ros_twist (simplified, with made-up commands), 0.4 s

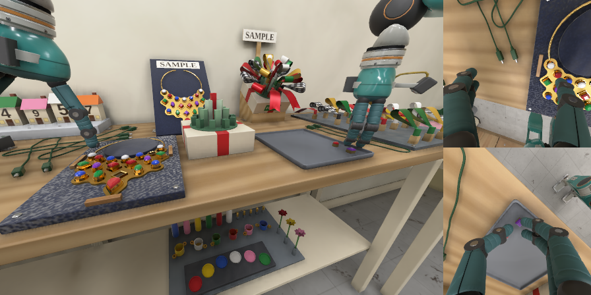R 440 -418 888, 0 0 -100, -70 72 0, 12, tips 0 -15 145, 12 14 147, -12 14 146. L 515 197 932, 0 26 -97, 2 -97 -26, 126, tips 0 75 146, 12 -74 147, -12 -74 147. Base. Head -16 23. Camera 193 -26 1009, 89 -26 -38, -28 -96 0

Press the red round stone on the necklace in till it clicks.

right_twist: {linear: {x: 0.001, y: -0.002, z: -0.004}, angular: {x: 0.00, y: 0.00, z: 0.00}}
right_gripper: {position: 0.012}
right_thumb: {thumb_x: 0.000, thumb_y: 0.000, thumb_z: 0.000}
right_index: {index_x: 0.000, index_y: 0.000, index_z: 0.000}
right_middle: {middle_x: 0.000, middle_y: 0.000, middle_z: 0.000}
left_twist: {linear: {x: 0.000, y: 0.000, z: 0.000}, angular: {x: 0.00, y: 0.00, z: 0.00}}
left_gripper: {position: 0.126}
left_thumb: {thumb_x: 0.000, thumb_y: 0.000, thumb_z: 0.000}
left_index: {index_x: 0.000, index_y: 0.000, index_z: 0.000}
left_middle: {middle_x: 0.000, middle_y: 0.000, middle_z: 0.000}
cmd_vel: {linear: {x: 0.000, y: 0.000}, angular: {z: 0.000}}
head: {pan: 0.00, tilt: 0.00}
